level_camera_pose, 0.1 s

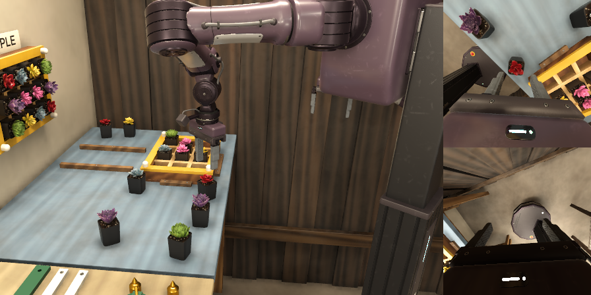R 395 439 1358, 0 100 0, 94 0 -33, 110. L -32 491 1040, 0 100 0, -64 0 77, 57. Base. Camera 1411, 1 40 92, 100 -2 0
R599610590500600500594500467110 L492623510500600500436500577057 B500500500

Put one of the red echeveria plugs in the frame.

R599610589 L492628510500600500438500578057
